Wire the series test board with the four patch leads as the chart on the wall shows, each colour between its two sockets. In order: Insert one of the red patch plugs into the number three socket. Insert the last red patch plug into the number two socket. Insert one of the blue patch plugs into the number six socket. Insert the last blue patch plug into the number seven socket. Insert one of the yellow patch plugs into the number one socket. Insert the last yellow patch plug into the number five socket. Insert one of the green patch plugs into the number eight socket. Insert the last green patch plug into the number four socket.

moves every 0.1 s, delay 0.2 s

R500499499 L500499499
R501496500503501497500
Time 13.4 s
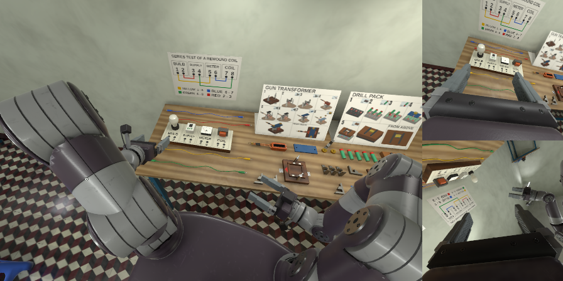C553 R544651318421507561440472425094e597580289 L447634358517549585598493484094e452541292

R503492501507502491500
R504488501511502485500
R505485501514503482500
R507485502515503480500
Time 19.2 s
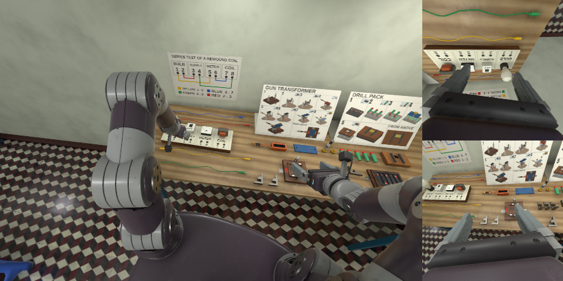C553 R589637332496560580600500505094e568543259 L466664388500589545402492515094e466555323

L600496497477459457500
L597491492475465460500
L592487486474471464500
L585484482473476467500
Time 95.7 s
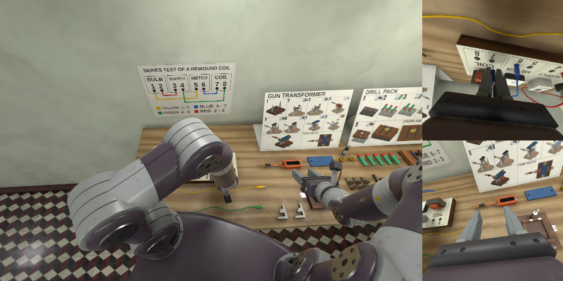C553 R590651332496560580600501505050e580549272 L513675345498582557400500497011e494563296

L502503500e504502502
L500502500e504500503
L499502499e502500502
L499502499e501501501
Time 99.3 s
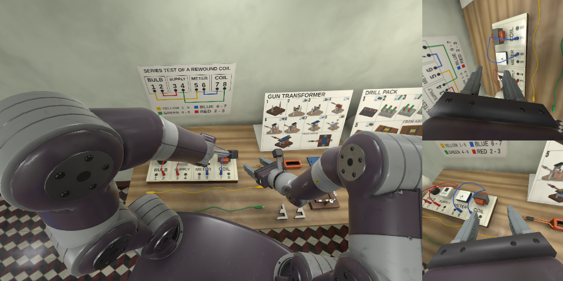C553 R541651342464559573590500544063e560551282 L498631344508582557475557422046e466532274

R447499510501491500500 L468491519501480483500
R446499510501490500500 L465493520501480483500
R446500511500490501500 L462495521501480483500
R446502511500490501500 L461496523502481482504
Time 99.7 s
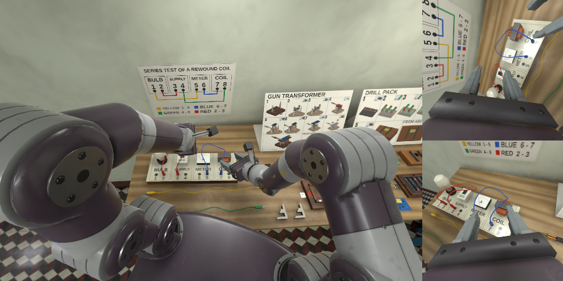C553 R520651347455558568584500554060e548553285 L486627351511580559509558419049e466531271

R446503510501489501500 L460497524502481482500
R446503510501488501500 L459498524501481482500
R446506510500487501500 L459500524501482481497
R449509509500486501500 L458501525501482481500
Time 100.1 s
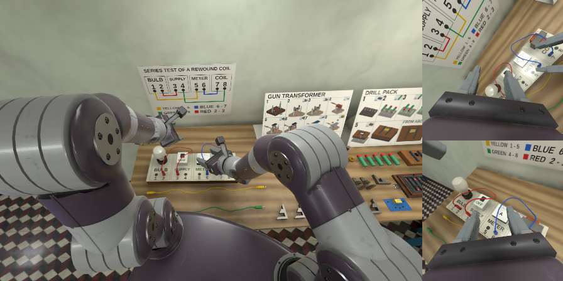C553 R492652352444557560573500568060e538557289 L467625362515575564552549430053e466532278

R461510506501487501500 L458503525501483480500
R476509503501489501500 L460505523501484480500
R489505500 L460508523501484480500
R498501499500498500500 L462512522501485481500
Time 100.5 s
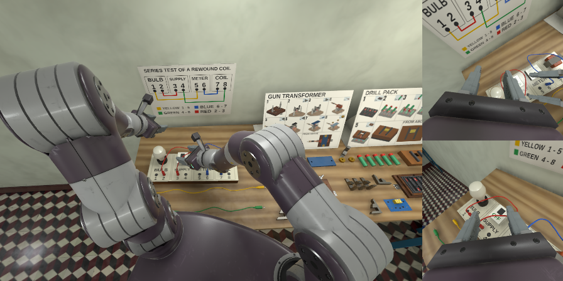C553 R471656356434557548559500581060e529565295 L448626372520569569581528448050e458534292

L471515516501488485500
L482515510500492490500
L492509504500496495500
hold
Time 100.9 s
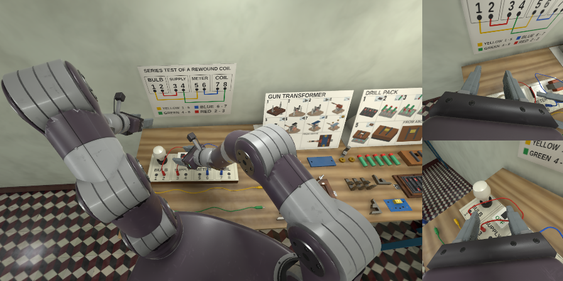C553 R468658356431557545554500584060e528567297 L433631381524563574594505465050e444541305

hold
hold
hold
hold
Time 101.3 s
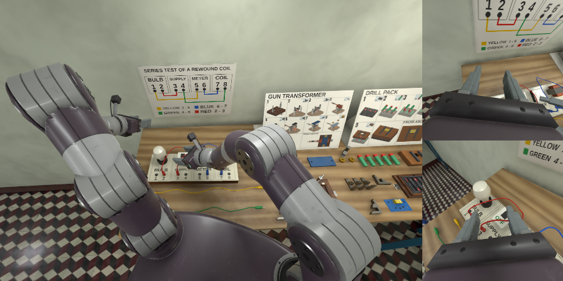C553 R468658356431557544554500584060e528567297 L429634383524561575595499470050e441543307

hold
L502499499
hold
hold
hold
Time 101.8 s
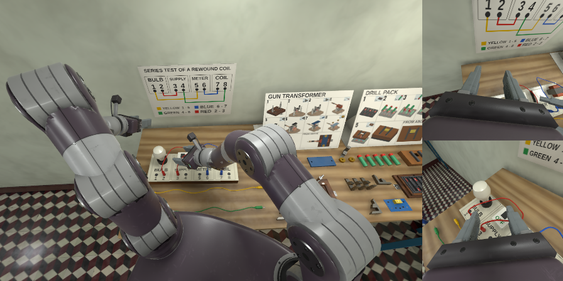C553 R468658356431557544554500584060e528567297 L430634383524561575595499470050e441543307

B499500504
B498499516
B495498532
B493498547
B491498558
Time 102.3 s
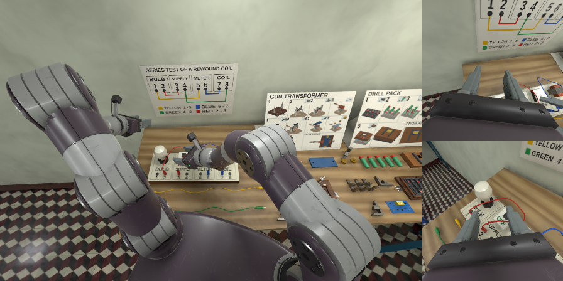C553 R468658356431557544554500584060e527567297 L430634383524561575595499470050e441543306

B490497564
R501499499 B490497566
L502498499 B491497562
B492497553
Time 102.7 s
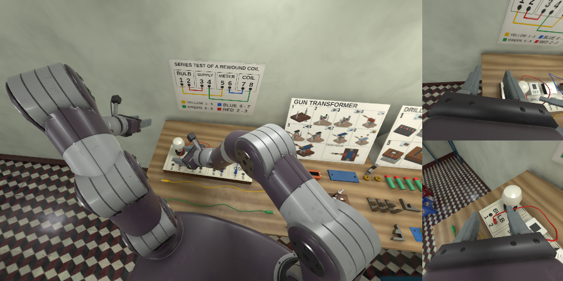C553 R468658356431557544554500584060e528567297 L430634383524561575595499470050e442543307

B494498539
B497499523
hold
hold
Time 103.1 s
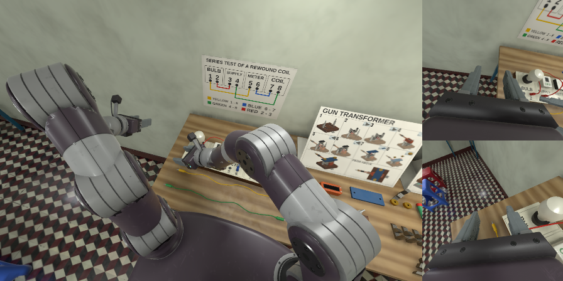C553 R468658356431557545554500584060e527567298 L430634383524561575595499470050e441543306

hold
hold
hold
R500510499500500500474
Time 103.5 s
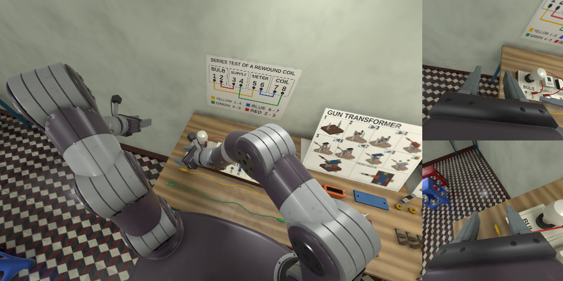C553 R468658356431557544554500584060e528567297 L430634383524561575595499470050e441543307

R500522500500500500473
R500531501
R501536501
R501538500500501500500
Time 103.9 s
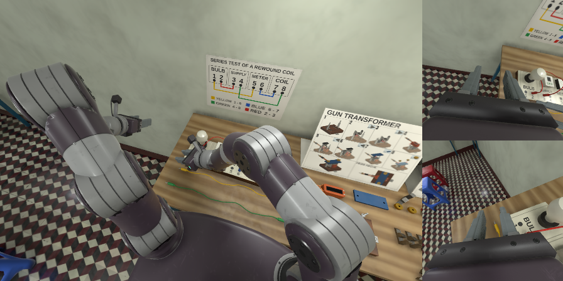C553 R468661356431557544554500584033e527571299 L430634383524561575595499470050e442543307

R501537499
R501529498
R501519498
R501509499
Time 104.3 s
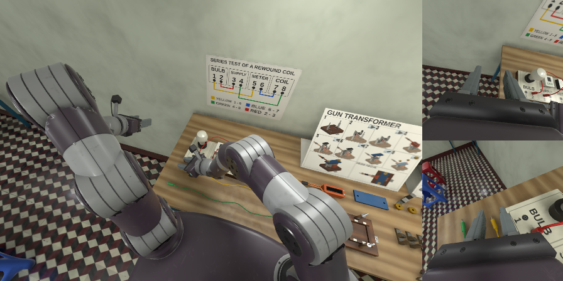C553 R468678357431557544554500584033e524585304 L430634383524561575595499470050e442543307

hold
hold
hold
hold
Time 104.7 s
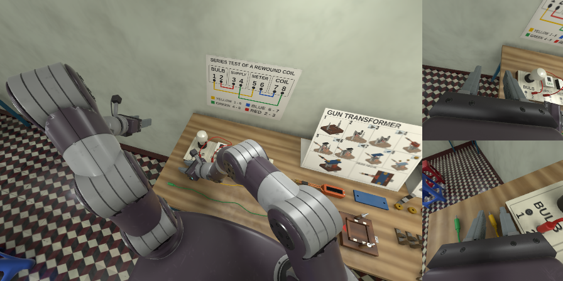C553 R468685357431557545555500584033e523590305 L430634383524561575595499470050e442543307

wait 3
R500500498500500500490
R500502497
R500503496501500500500
R500504497
R500505498
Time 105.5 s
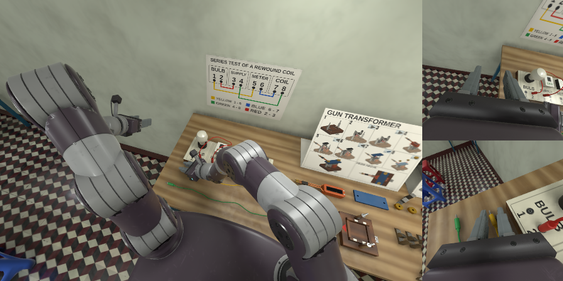C553 R468686356431557545555500584023e523590305 L430634383524561575595499470050e442543307

R500505499
R501504499
R501504499
R501505499
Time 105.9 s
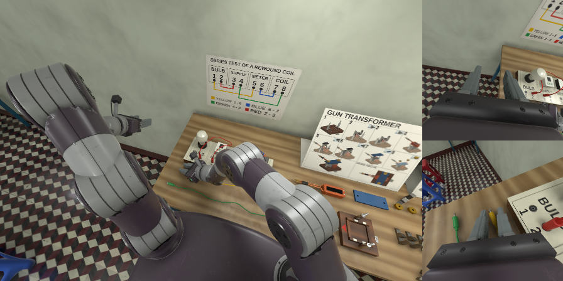C553 R467688356431557545555500584023e522592305 L430634383524561575595499470050e442543307

R500505499
R500505499
R500499499
hold
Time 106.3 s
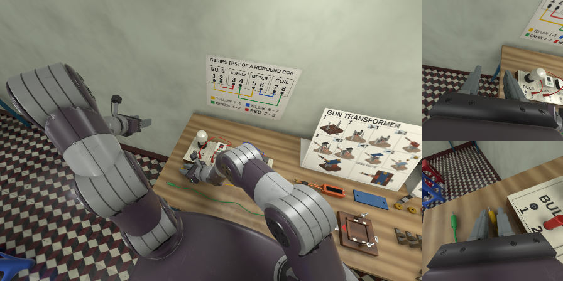C553 R467690357431556545555500584023e522594306 L430634383524561575595499470050e441543307

hold
hold
hold
hold
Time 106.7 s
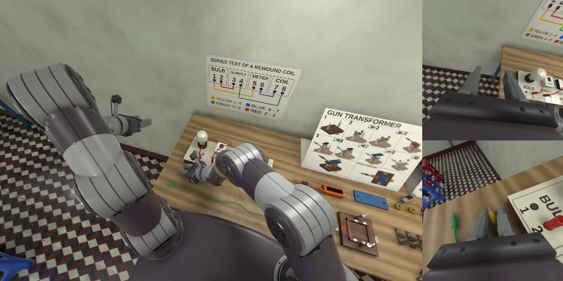C553 R468690356431557545555500584023e522594305 L430634383524561575595499470050e442543307

hold
R500499499500500500477
hold
hold
hold
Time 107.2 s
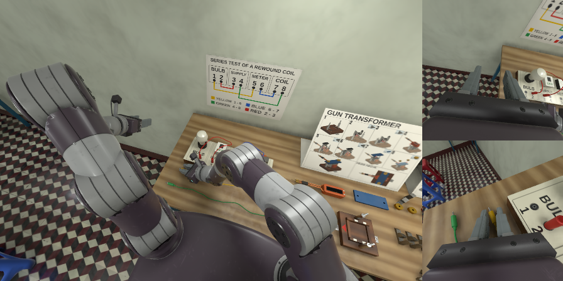C553 R467690356431557545555500584011e522594305 L430634383524561575595499470050e442543307

hold
hold
R501497499
R499490499
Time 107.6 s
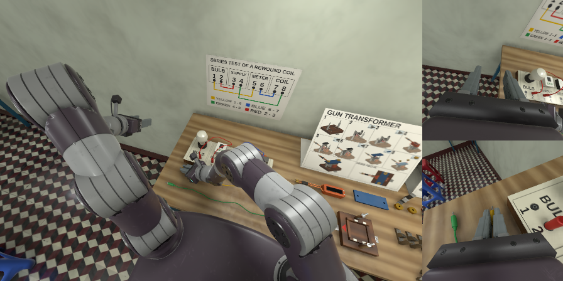C553 R467690356431557545555500584010e522594305 L430634383524561575595499470050e442543307

R494483498
R480480495
R465481493
R457486492
